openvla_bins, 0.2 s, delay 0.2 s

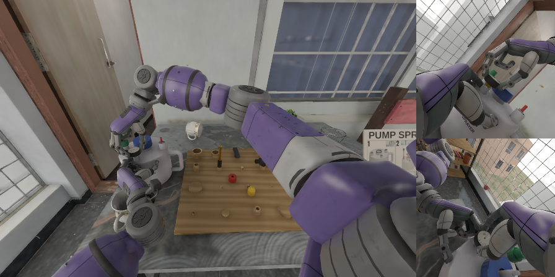R -240 35 460, 1 86 52, -78 33 -53, 30, tips 15 25 124, 24 70 125, 6 70 125, -10 40 62. L -216 75 481, 7 -39 92, 98 22 2, 42, tips 15 -8 125, 15 -86 126, 6 -44 74, -10 -40 66. Base. Head -48 31. Camera 442, 0 -86 -51

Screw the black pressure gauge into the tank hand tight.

128 128 128 128 189 165 41 128 128 128 128 128 128 128 128 128 128 128 127 128 128 128 128 128 128 107 128 128 128 128 128 128 128 128 128 128 128 128 128 128 128 128 128
